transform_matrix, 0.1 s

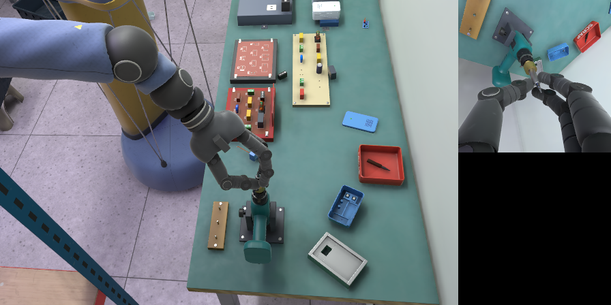R 854 -444 1011, 56 12 -82, 36 86 37, 0, tips 0 -12 176, 15 14 178, -15 5 175. Base. Camera 1122 -799 1712, -41 43 -80, 81 57 -10
matrix: -0.749 0.362 0.555 0.854 0.503 0.856 0.119 -0.444 -0.433 0.368 -0.823 1.011; gripper: 0.000; thumb: 0.000 -0.012 0.176; index: 0.015 0.014 0.178; middle: -0.015 0.005 0.175
base: 0.000 0.000 0.000

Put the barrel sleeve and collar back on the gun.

matrix: -0.748 0.362 0.556 0.854 0.503 0.856 0.119 -0.445 -0.433 0.368 -0.823 1.006; thumb: 0.000 -0.007 0.174; index: 0.015 0.005 0.174; middle: -0.015 0.005 0.176
